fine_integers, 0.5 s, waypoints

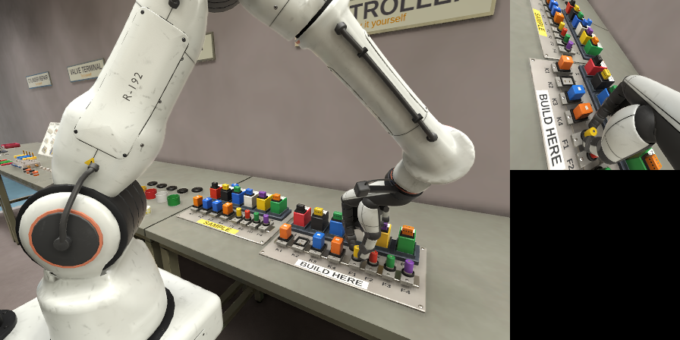R 476 -279 802, 1 2 -100, 73 68 3, 5, tips 21 47 177, 22 83 178, 9 64 89, -15 61 80, -31 59 72. Base. Camera -85 -353 1150, 82 51 -28, 52 -85 -4
47589,-27867,80249,12569,28762,429,493,2085,4733,17682,2249,8321,17849,945,6392,8899,-1474,6100,7952,-3131,5929,7230,0,0,0

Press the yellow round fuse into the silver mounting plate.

47541,-27881,81594,12571,28761,427,2824,2140,3248,17670,2095,10103,17809,852,6214,10025,-1449,5847,8797,-3019,5599,8090,-8,5,0
